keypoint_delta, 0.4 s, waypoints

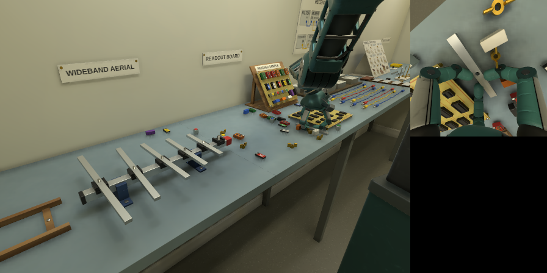R 417 372 836, 0 100 0, -94 0 35, 21, tips 0 -19 135, 16 9 135, -16 9 135. Base. Camera 368, 0 44 90, 100 0 0

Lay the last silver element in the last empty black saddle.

R500495500482501507519501494t500506496i490494493m509495494 B500500500
